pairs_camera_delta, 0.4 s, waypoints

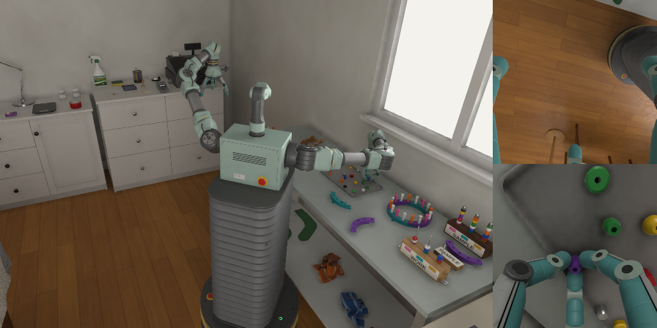R 671 73 1986, -1 88 48, -82 -29 49, 11, tips 0 -14 147, 12 7 148, -12 7 148. L -185 -415 2058, -2 87 49, 94 18 -29, 142, tips 0 82 147, 71 -41 147, -71 -41 147. Base. Camera 1044, 2 -87 -49

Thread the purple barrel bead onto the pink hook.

R: position x=+1 y=-16 z=-10 grip=-11 thumb thumb_x=+0 thumb_y=+3 thumb_z=-2 index index_x=-5 index_y=-3 index_z=-3 middle middle_x=+6 middle_y=-3 middle_z=-3 | L: position x=+0 y=+0 z=+0 | base forward=+0 left=+0 turn_left=+0.0
